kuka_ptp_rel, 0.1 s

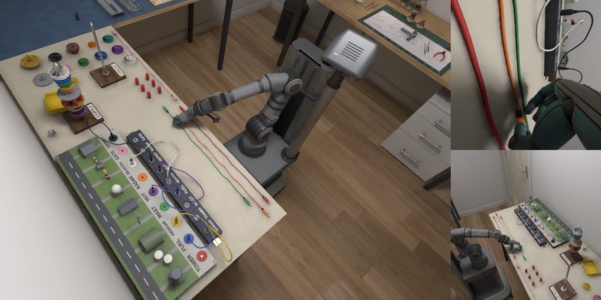R joints 7 -29 -17 132 -46 30 -8, 355 -224 7, -1 -67 -75, 100 -2 0, 8, tips 14 25 90, 15 54 92, 5 36 63. Torso joints 231. Base. Camera 805 411 987, -43 -33 -84, -75 65 13

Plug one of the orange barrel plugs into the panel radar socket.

PTP_REL {A1 0.13, A2 -0.01, A3 0.07, A4 0.20, A5 -0.14, A6 -0.17, A7 0.16}
GRIP(8.0)
